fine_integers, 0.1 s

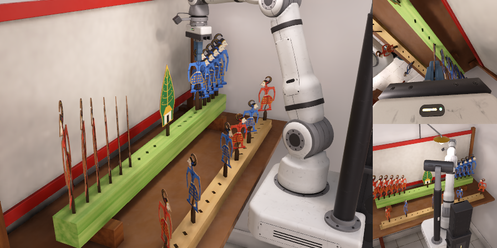R 528 -229 1154, 0 1 -100, 85 -53 -1, 2. Base. Camera -90 1073 1468, 42 -82 -38, -89 -46 0
52849,-22945,115403,-27414,-15176,19,178,0,0,0

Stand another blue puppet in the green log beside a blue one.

53586,-23643,115081,-27317,-15278,-104,0,10,0,0
